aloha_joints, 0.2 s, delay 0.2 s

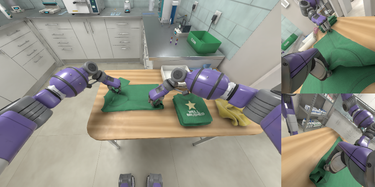R joints 85 41 -79 87 104 -62 -70, 460 -86 831, 0 2 -100, -25 97 2, 0, tips 15 37 125, 16 56 126, 7 43 75, -10 40 66. L joints 77 35 -55 65 92 -68 -76, 564 162 819, 9 0 -100, -3 100 0, 0, tips 16 -39 123, 16 -56 124, 7 -45 64, -10 -42 57. Torso joints 441. Base. Head 0 52. Camera 158 0 1318, 62 0 -78, 0 -100 0
[1.336, 0.607, -0.968, 1.134, 1.614, -1.195, -1.322, 0.00, 0.016, -0.039, 0.123, 0.016, -0.056, 0.124, 0.007, -0.045, 0.064, -0.010, -0.042, 0.057, 1.487, 0.707, -1.383, 1.525, 1.814, -1.089, -1.220, 0.00, 0.015, 0.037, 0.125, 0.016, 0.056, 0.126, 0.007, 0.043, 0.075, -0.010, 0.040, 0.066, 0.441, 0.000, 0.000, 0.000, -0.002, 0.902]

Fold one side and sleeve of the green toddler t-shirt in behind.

[1.342, 0.619, -0.969, 1.164, 1.605, -1.203, -1.295, 0.12, 0.015, -0.027, 0.125, 0.015, -0.066, 0.126, 0.007, -0.044, 0.070, -0.010, -0.041, 0.065, 1.487, 0.707, -1.384, 1.525, 1.814, -1.089, -1.220, 0.00, 0.015, 0.037, 0.125, 0.016, 0.056, 0.126, 0.007, 0.043, 0.074, -0.010, 0.041, 0.066, 0.441, 0.000, 0.000, 0.000, -0.001, 0.902]
